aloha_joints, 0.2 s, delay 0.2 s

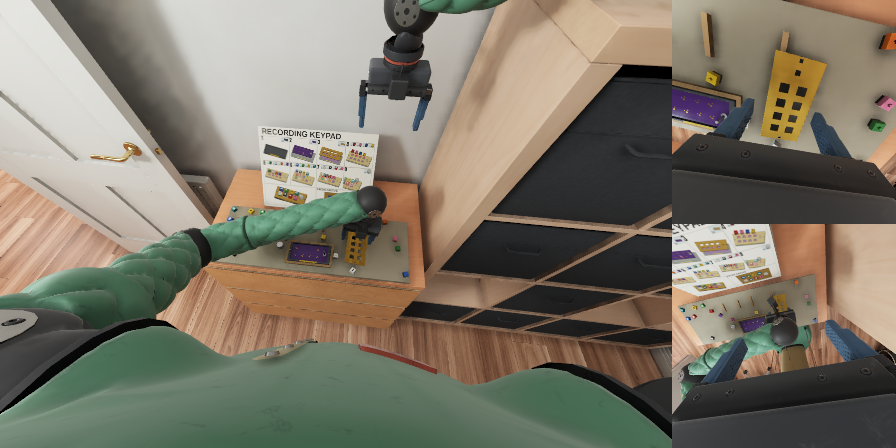R joints 127 30 -125 120 113 -64 74, 638 -64 460, 0 0 -100, 0 -100 0, 110. L joints 37 23 -70 112 41 -107 72, 558 -23 65, 1 11 -99, -4 -99 -11, 80. Torso joints 838. Camera 135 4 804, 54 6 -84, 10 -100 0
[0.652, 0.410, -1.218, 1.949, 0.711, -1.860, 1.248, 0.73, 2.223, 0.527, -2.190, 2.089, 1.965, -1.109, 1.294, 1.00, 0.838]

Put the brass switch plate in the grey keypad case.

[0.692, 0.398, -1.275, 1.912, 0.724, -1.833, 1.271, 0.73, 2.224, 0.527, -2.189, 2.090, 1.966, -1.109, 1.294, 1.00, 0.837]
